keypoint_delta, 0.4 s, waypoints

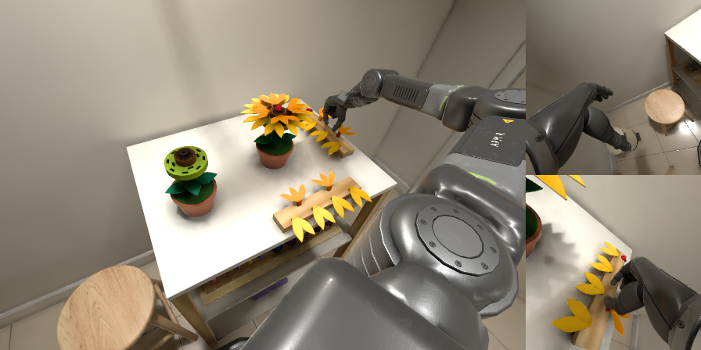R 248 495 677, 0 100 0, -47 -1 88, 13, tips 15 27 124, 15 67 125, 6 43 74, -10 40 66, -21 39 60. L -468 266 2, 0 100 1, 60 0 -80, 96, tips 15 12 123, 21 -106 124, 4 -106 125, -13 -107 122, -28 -104 102. Base. Head -47 46. Camera 1362, 3 75 67, 100 -4 0

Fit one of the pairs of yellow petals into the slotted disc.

R499501499t500500500i500500500m500500500r500500500l500500500 L500500500 B500500500 E501500
